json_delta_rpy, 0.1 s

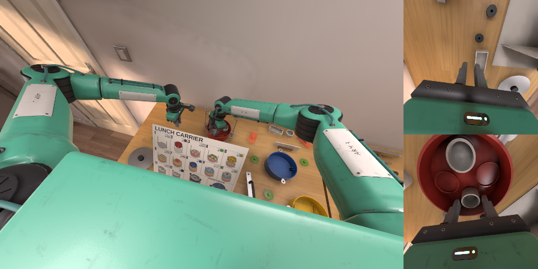R 595 68 51, -13 16 -98, -79 -61 0, 51. L 549 266 122, 0 0 -100, -99 13 0, 17. Base. Camera 125 19 738, 52 13 -84, 25 -97 0

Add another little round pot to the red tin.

{"right": {"position": {"x": 5.8, "y": -5.2, "z": 12.5}, "rotation": {"roll": -0.5, "pitch": -0.4, "yaw": -0.3}}}
